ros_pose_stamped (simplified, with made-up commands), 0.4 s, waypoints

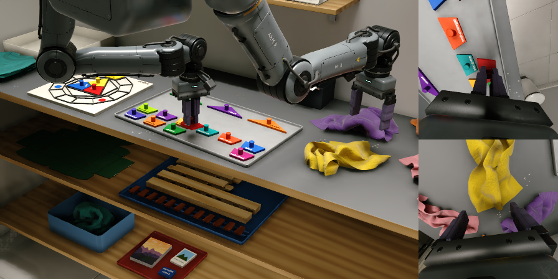R 607 -236 124, 0 0 -100, 15 99 0, 94. L 317 153 64, 0 0 -100, -97 26 0, 13. Base. Camera -629 -980 768, 59 66 -46, 75 -66 2
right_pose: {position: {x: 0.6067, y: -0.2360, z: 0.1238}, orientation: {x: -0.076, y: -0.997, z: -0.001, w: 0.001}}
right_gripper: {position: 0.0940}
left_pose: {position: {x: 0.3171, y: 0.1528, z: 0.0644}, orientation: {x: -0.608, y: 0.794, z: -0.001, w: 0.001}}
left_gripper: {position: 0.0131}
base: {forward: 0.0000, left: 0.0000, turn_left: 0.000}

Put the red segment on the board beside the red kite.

right_pose: {position: {x: 0.6068, y: -0.2359, z: 0.1238}, orientation: {x: -0.076, y: -0.997, z: -0.001, w: 0.001}}
left_pose: {position: {x: 0.3020, y: 0.2395, z: 0.0741}, orientation: {x: -0.420, y: 0.907, z: 0.001, w: -0.001}}
left_gripper: {position: 0.0005}
base: {forward: -0.0001, left: 0.0000, turn_left: 0.000}
